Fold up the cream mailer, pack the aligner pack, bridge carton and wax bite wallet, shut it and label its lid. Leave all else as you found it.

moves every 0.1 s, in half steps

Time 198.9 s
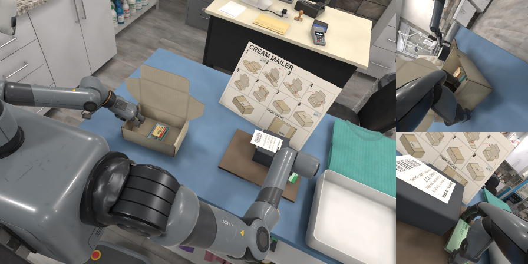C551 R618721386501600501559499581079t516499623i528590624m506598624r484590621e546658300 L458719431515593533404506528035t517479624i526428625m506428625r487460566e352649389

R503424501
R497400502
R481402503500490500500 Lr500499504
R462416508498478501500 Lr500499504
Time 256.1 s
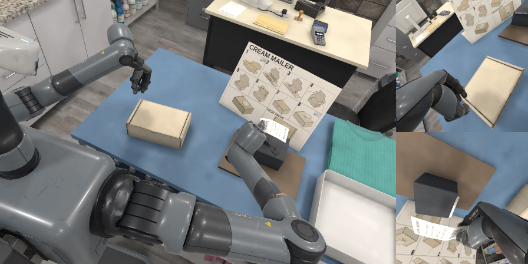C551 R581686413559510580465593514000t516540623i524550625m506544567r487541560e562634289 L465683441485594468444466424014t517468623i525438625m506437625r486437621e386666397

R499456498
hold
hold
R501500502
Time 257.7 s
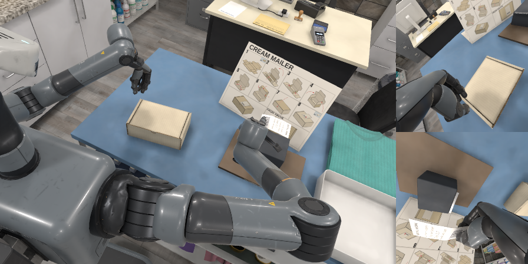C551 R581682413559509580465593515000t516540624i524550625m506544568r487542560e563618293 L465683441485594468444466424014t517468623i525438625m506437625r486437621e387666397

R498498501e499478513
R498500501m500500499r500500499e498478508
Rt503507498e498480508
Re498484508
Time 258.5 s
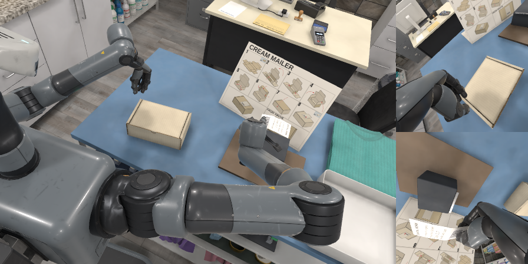C551 R581682413560510580465593515000t516539623i524549625m506544566r487542559e562610297 L465683441485594468444466424014t517468623i525438625m506437625r486437621e387666397

Ri500493498e497482514
R496502501m500501499e498484511
R478512517501492502500r500500499e500492522
R456524539501482504500
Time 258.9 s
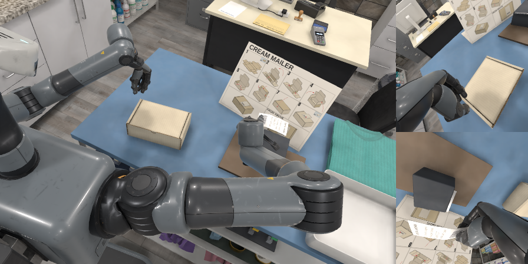C551 R578683416556510582464592514000t516539624i524549624m506545565r487542558e562606301 L465683441485594468444466424014t517468623i525438625m506437625r486437621e387666397

R437520546500472507500m500500499
R426506544501466509500t504509497
R421496540501462509500i500493497
R423492539501462509500m500500499r500500499
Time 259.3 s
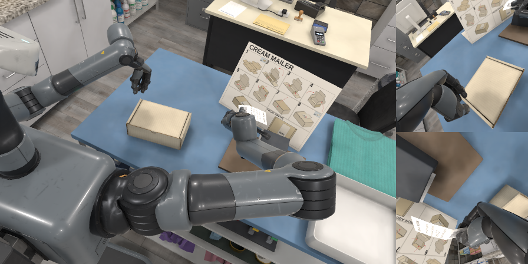C551 R561685426532512594456590503000t516539624i524548624m506545564r487542557e562609307 L465683441485594468444466424014t517468623i525438625m506437625r486437621e387666397

R422494535501462509500
R422496530500460507500
R419498522498458508500
R416498515497456509500
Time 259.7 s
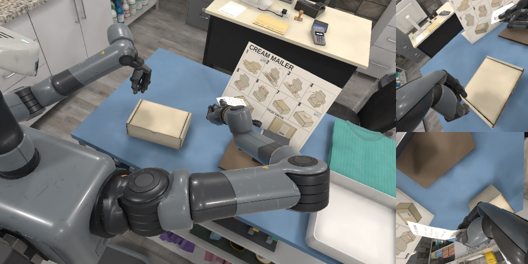C551 R542684432502514599452587488000t516538624i524548624m506545564r486542557e562612312 L465683441485594468444466424014t517468623i525438625m506437625r486437621e387666397

R413500507495456511500
R414500504497456509500
R414500504497454509500
R416502503496454508500
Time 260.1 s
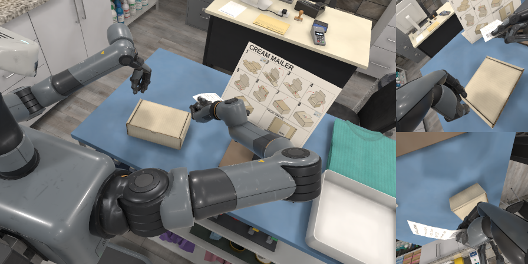C551 R522685433467516593453583469000t516538624i524548624m506545564r486542557e562614319 L465683441485594468444466424014t517468623i525438625m506437625r486437621e387666397

R423500496494456509500
R430500489493454507500
R436502480492454506500
R442502474492454506500
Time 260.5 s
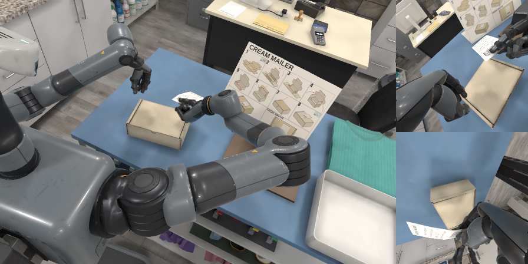C551 R505685429437519575463578449000t516538624i524548624m506545564r486542557e560616328 L465683441485594468444466424014t517468623i525438625m506437625r486437621e387666397

R442502471492454506500e484500542
R442504474492452506500
R444514477492452506500
R447526482491456504500 L498500501
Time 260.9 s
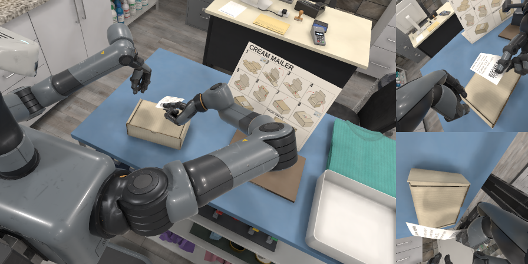C551 R492687423414519547481573434000t516538624i524548624m506545564r486542557e555618338 L465683441485594468444466424014t517468623i525438625m506437625r486437621e387666397

R466522489492470503500
R488510496
hold
R501498497
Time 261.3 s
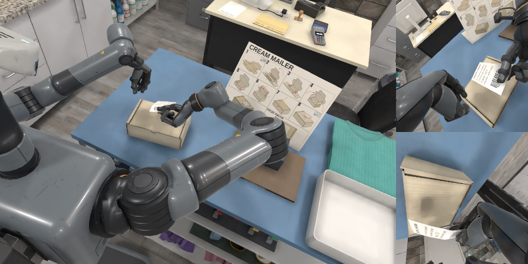C551 R489690421410520538486571431000t516538624i524548624m506545564r486542557e552621343 L465683441486594468444466424014t517468623i525438625m506437625r486437621e386666397

hold
hold
hold
hold
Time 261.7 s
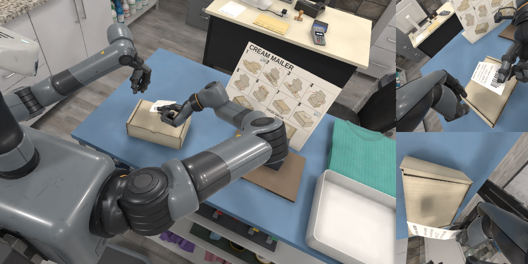C551 R489690421410520538486571431000t516538624i524548624m506545564r486542557e552621343 L465683441486594468444466424014t517468623i525438625m506437625r486437621e386666397

hold
R503518498498504504500
R507536496494506509500
R507540496492506510500 L498500501
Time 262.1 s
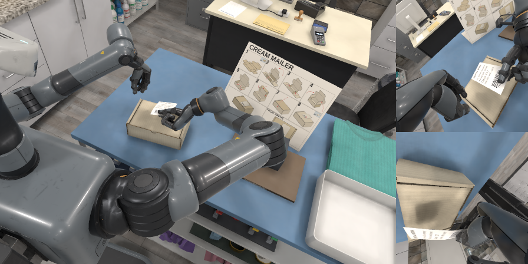C551 R490694421410517540481568429000t516538624i524548624m506545564r486542557e552624343 L465683441486594468444466424014t517468623i525438625m506437625r486437621e386666397

R506534498493506507500
R503528498
R499520498497502502500
R499512498487502506500
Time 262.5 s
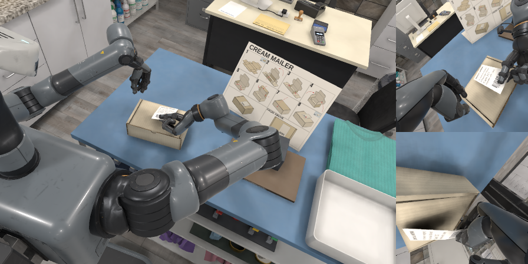C551 R491700421411516542477564427000t516538624i524548624m506545564r486542557e552629344 L464683441486594468444466424014t517468623i525438625m506437625r486437621e386666397

R500508500475502509500e484512523 L503502498500504500500
R501506502469504511500e480508525 L517508493500524500500
R498506501469504511500t503511496i499495498 L533516488500548500500
R500506500469502511500 L541520485500558500500
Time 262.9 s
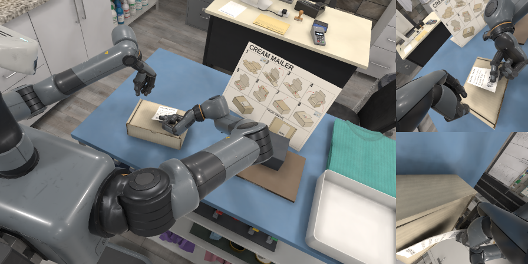C551 R491701421410518541471547416000t516539624i524548624m506545564r486542557e548631349 L468685440480594472431466436014t517468623i525438625m506437625r486437621e388664398

R500506500467502512500 L542520484500558500500
R501506502467504512500 L542520484500558500500
R500506500469504511500 L541520485500558500500
R500506500469502511500 L539520486500558500500
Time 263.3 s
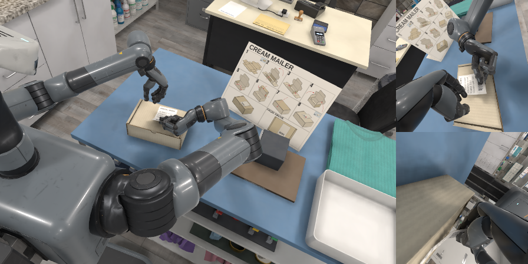C551 R491703421410520538466519408000t516539623i524548624m506545564r486542557e543637353 L478690437468593485409465478015t517468623i525438625m506437625r486437621e395661400

R498506501469502511500 L540520488502558499500
R498506501467504512500 L540520488501560497500
R499506503470504513500t503508498i500497499 L536524489500556500500
R502504503483502507500t501503500i500499500 L527540490500540500500
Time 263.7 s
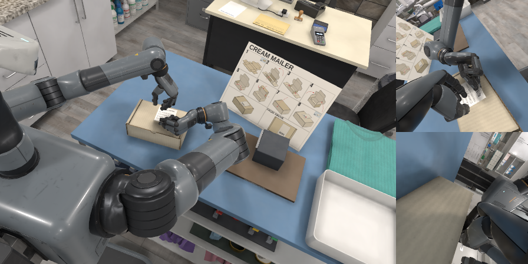C551 R491704421409520535463494407000t516539623i524548624m506545564r486542557e537645356 L486696435464593500408465517015t517468623i525438625m506437625r486437621e404656400

R501502504t500499500i500501500 L515550490502522499500
R502500506t500498500i500501500 L506534494
R502500506500500500500t500497500i500501501 L501512497499502498500
R502502506t500497500i500501501
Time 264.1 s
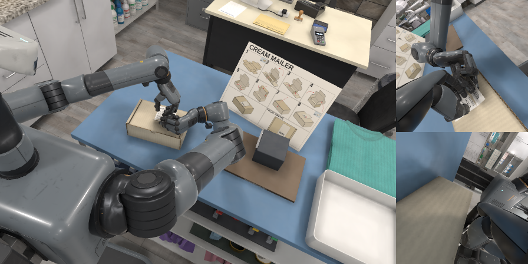C551 R492704422409521535463494407000t515537624i524551625m506545564r486542557e535647357 L487702434465594502409466523015t517468623i525438625m506437625r486437621e406658399

R502502506t501494500i501506501m500500502r500499502 L498502501
Rt501489500i502517501m500499506r500499505 L500508500
R499500503t501488500i502515499m500498507r500498506 L500518500i500499500
Rt500488500i501513498m500499507r500499506 L501522497
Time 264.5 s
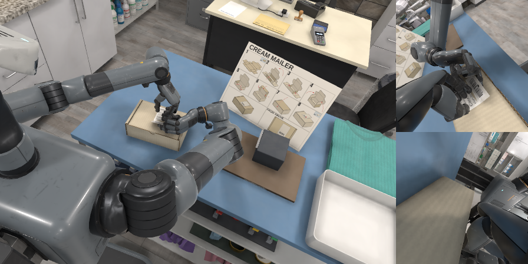C551 R492705423409521535463493407007t520531623i525565625m506543570r487541562e534648357 L487704435465594502409466523013t517469623i525441624m506437625r486437621e406658399

Rt498489500i501506497m500500505r500499505 L499524496i500496500
Rt495489501m500501504 L499528496
Ri500501500r500500502 L498528494i501493501
Rt492490501i500498501 L498526494i501490502
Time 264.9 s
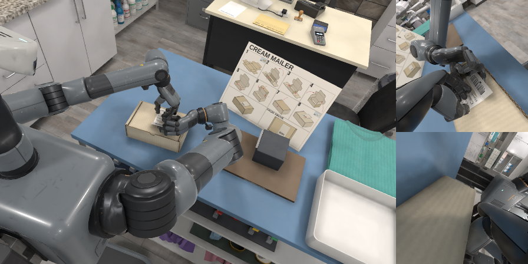C551 R492705422409521535463493407012t522527623i525568623m506544575r487540566e534648357 L488706435467594502408467523010t517469623i524444622m506440623r486439621e407659398

Rt491491501 Li501489503
R499490510t490491501i500497501 Li501487503m500496502r500498501
Rt489491501i500496501 L496522493i501486504m500495503r500497501
Rt487492500i499495500 Li501485503m500494503r500496501
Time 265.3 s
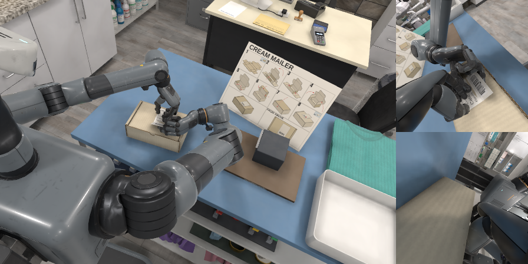C551 R492705422409521535463492408012t522527623i525567625m506544575r487540566e534648357 L488706435467594502408467523011t517469623i524443623m506441623r486439620e406659398

Rt487492500i500495500 Li501485503m500493503
Rt487491500i499494500 Li501485503m500493504r500496501
Li501485503m500493504
R496490512t488491500i499494499 Li501484503m500493504
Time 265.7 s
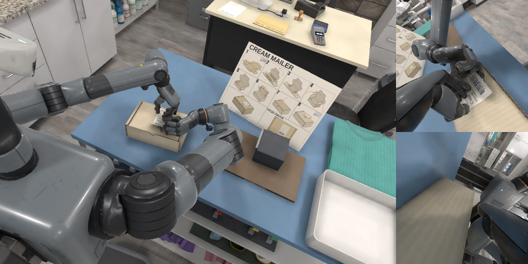C551 R492705421409521535463492408011t517526624i525564626m506544575r487540566e534648356 L487706435467594502408468522012t517469623i525440624m506439624r486437621e406659398

R494488509 Lm500492503r500497501
R494486502i499494498 Li501484502m500492503
R492486496 Lr500498501
R493486493i500499499 Li502483502
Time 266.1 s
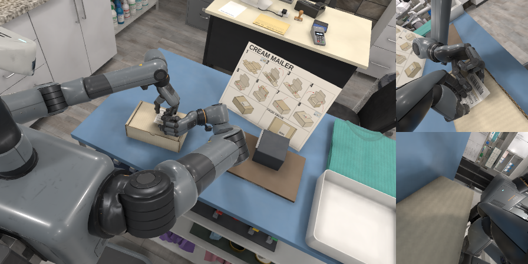C551 R491704420409521536462493408008t510524624i524554623m506544575r487540566e537646355 L487706435467594502408468523014t517469623i525438624m506439624r486437621e406659398

R497488488t496494500i500504501 Lm500491504
R497488485t499496500i501508502 L497524495499500506500r500498501
R497490488t501498500i501511503 Lr500498501
Rt503500500i501514504 L497526502i501486503m500490504
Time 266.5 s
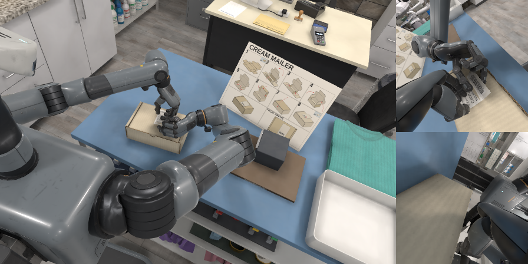C551 R490703417409520535463494407015t509520624i525559624m506544575r487540566e540643353 L488706434467594502408467523015t517469623i525436624m506439624r486437621e406659398

Rt505504500i501509503 Lr500499500
Rt506507500i500501500 L497526502r500499500
Rt505508500
Rt503507500 Li501487503m500490504r500501500
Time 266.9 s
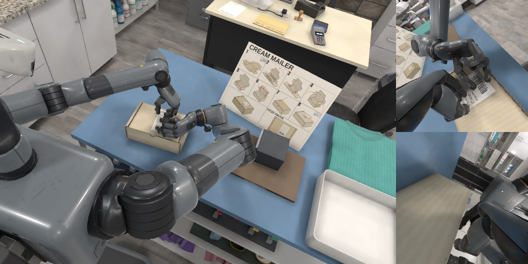C551 R490702417409521535463494407011t515526624i525563625m506544575r487540566e541643353 L488706434467594502408467523015t517469623i525437624m506439624r486436621e407659398

R504502507 Lm500489504
R504504509 Li501487503
R504506509 Lm500489503
hold
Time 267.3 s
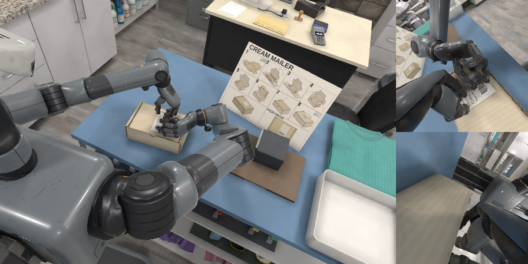C551 R490703418409521535463494407007t517530624i525563625m506544575r487540566e540643354 L488706434467594502408467523015t517469623i525437625m506438625r486437621e407659398

hold
Lm500489503
R504500502
R521488481e526472485
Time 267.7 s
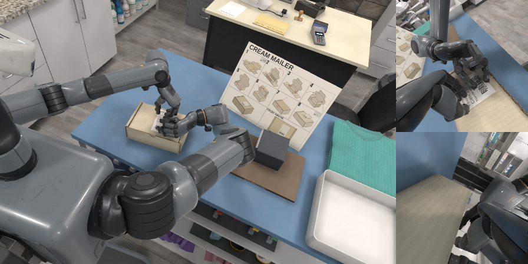C551 R490703417409521535463494407007t517530624i525563625m506544575r487540566e540643353 L488706434467594502408467523015t517469623i525437625m506437624r486437621e407659398

R540472459 L494526502
R558464457 L494514492i501487502
R570462468 L495502482499502506500
R575462472 L496492472499504503500m500493503
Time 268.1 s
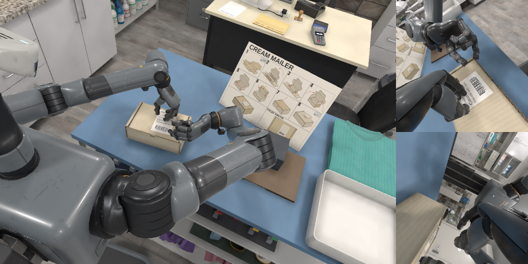C551 R502695409409521536463494407006t517530624i525563625m506544575r487540566e550634345 L487705432466594502409466523020t517469623i525432626m506433626r486437621e406660398

R572460471 L495484467499504503500i501493501
R571460470e520474475 L492486462i500500499m500499501
R568462472e515474478 L490492459i499509498m500507498
R544476483 L487498458500500500500i499511498m500508497
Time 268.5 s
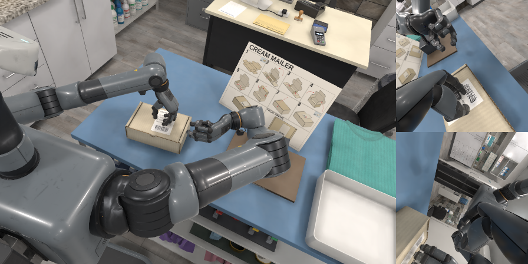C551 R519686402409521536463494407006t517530624i525563625m506544575r487540566e555628339 L486702423465594503410465525021t517469623i525431626m506432627r486437621e402663397

L486504461m500507497
L492514477
R498500501 L497524492
L499530498i500501500
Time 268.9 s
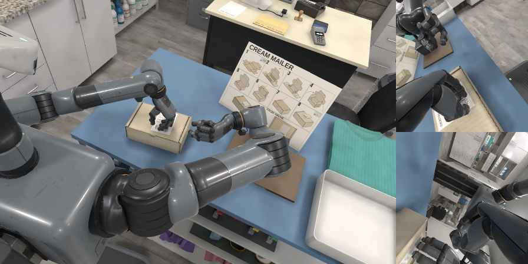C551 R520685402409520535463494407006t517530624i525563625m506544575r487540566e555628338 L484706419465594503410465525015t517469624i525437625m506437624r486437621e399666395

L502528499
L500522500
Li500497501m500497502
Li500495501m500495502r500497501
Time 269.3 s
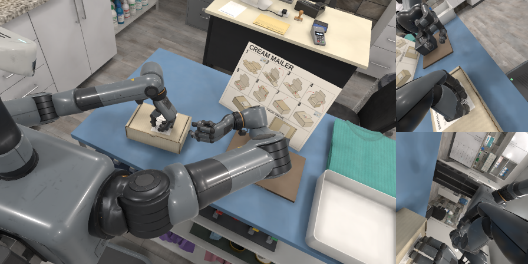C551 R520685401409520535463494407006t517530624i525563625m506544575r487540566e555628338 L485707418466594503409466525011t517469623i525442623m506441623r486440620e399667395

Li501494502m500494503
Li501493502m500493503r500496501
Li501492502m500492504r500495501
Lm500492504
Li501491503m500491504r500495501
R502502503 Li501491503m500491504
Li501490503m500490504r500496502
L495520503m500490504
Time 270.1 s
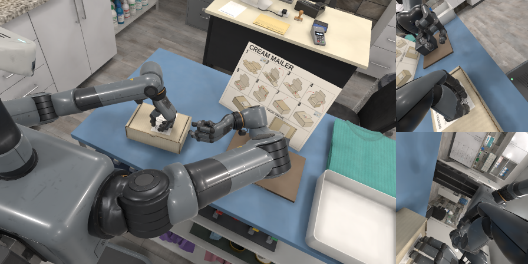C551 R519685401409520535463494407006t517530624i525563625m506544575r487540566e555628338 L485707419466594504409467525012t517469623i525440624m506440624r486437621e399667395

Li501489502m500490504
Lm500489504
R502502503 Li501489502
Lm500489504
Li501489503m500488504
R502502503t500494500i500506500 L497512502
Rt500489500i501511500 L497492502r500498501
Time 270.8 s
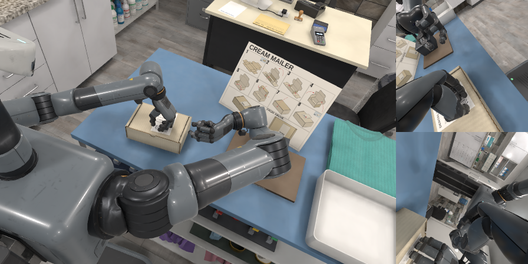C551 R519685401409520535463494407008t517529624i525564625m506544575r487540566e555628338 L484706419466594504409466525015t517469623i525438625m506438625r486435622e398667395

Rt500484500i501515500 L498472501i501490502m500489504
Rt500483500i501516500 L500456500m500493502r500502499
L487448502t500505500i500501498m500500498r500498499
L454454506t500511500i500499498m500499497r499492499
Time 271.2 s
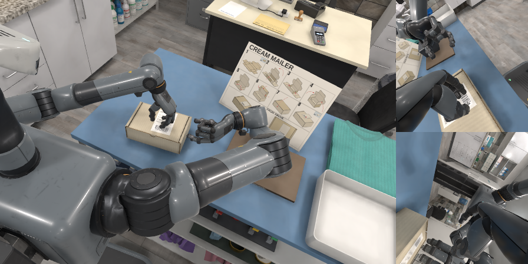C551 R520685402409520535463494407036t517510624i527582625m506544575r487540566e555628338 L483698419465594503410466525025t517469623i526429626m506428627r486435621e398665397

L428462511t500515500i501493498m500493497r499486500
L421466514t500517500i501487500m500488499r499485500
L422466516t500513500i501488500m500489499r499488500e438494507
L423466515e429476516
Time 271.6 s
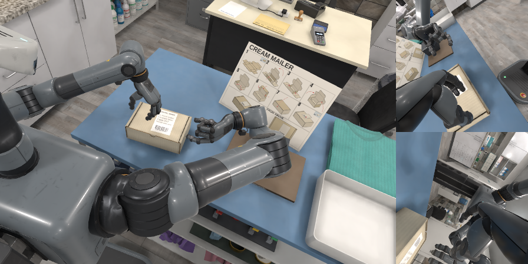C551 R520685402409520535463494407039t516508624i527584625m506544575r487540566e555628338 L467690422466594503409466525054t517488624i527418625m506418625r484418621e385664398

L424464512e428470514
L422462513m500499500e426460511
L422464513t500501500r500499500e428462504
L422464513e431462500
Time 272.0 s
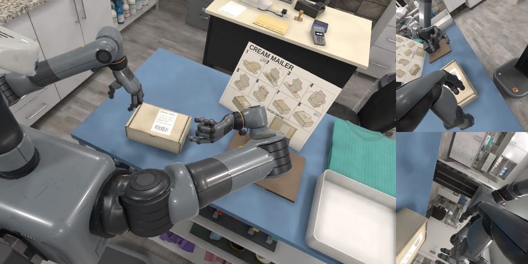C551 R520685402409520535463494407039t516508624i527584625m506544575r487540566e555628338 L450682425465594503409466525060t517491624i527415625m506415624r484415621e369657400

L437472510e442460500
L470486505e469474501
L494496502
hold
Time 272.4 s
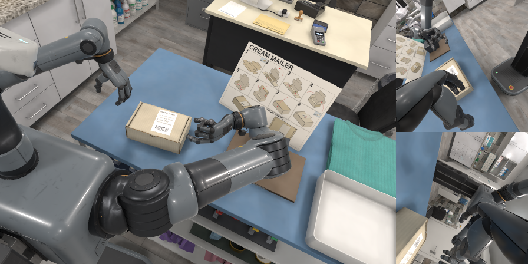C551 R519685401409520535463494407039t516508624i527584625m506544575r487540566e555628338 L442678426466594503409466525061t517492624i527415625m506415624r484415621e361652400

hold
hold
hold
R496498498
